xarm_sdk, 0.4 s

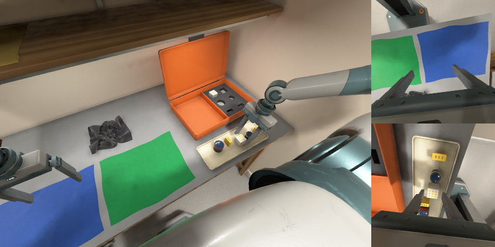R 345 -460 856, 0 26 -96, -100 -3 0, 58. L 439 268 959, 0 0 -100, 0 100 0, 128. Base. Head -28 52. Camera 120 -37 1473, 54 -29 -79, -47 -88 0
right.set_servo_cartesian([344.6, -460.2, 856.2, -179.9, 15.3, -88.5])
right.set_gripper_position(387)
left.set_servo_cartesian([438.8, 268.1, 959.1, 180.0, -0.1, -180.0])
left.set_gripper_position(850)
base.move(0.0, 0.0, 0.0)
head.move(-27.9, 52.1)

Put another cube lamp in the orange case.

right.set_servo_cartesian([344.8, -460.0, 842.7, -179.9, 15.1, -88.6])
left.set_servo_cartesian([438.6, 268.4, 959.0, 180.0, -0.1, -180.0])
